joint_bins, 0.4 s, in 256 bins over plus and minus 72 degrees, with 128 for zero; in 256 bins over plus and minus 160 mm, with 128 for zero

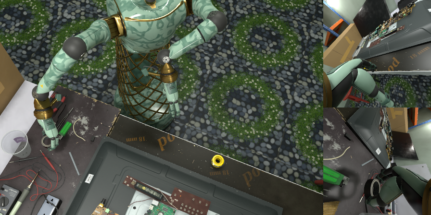R joints 136 32 -56 92 -81 44 24, 350 -527 68, 9 -43 -90, 98 21 0, 41, tips 12 10 104, 18 64 105, 3 63 105. L joints 122 -2 70 98 82 71 -77, 394 -60 119, 0 0 -100, -100 0 0, 81, tips 13 10 103, 18 -89 104, 3 -89 105. Torso joints 555. Camera 880 -353 1244, -39 21 -90, 39 92 5

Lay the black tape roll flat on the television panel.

122 109 140 125 128 117 149 83 128 128 128 128 128 128 128 128 128 128 128 128 128 128 128 128 255 128 128 128 128 128 128 128 128 128 128
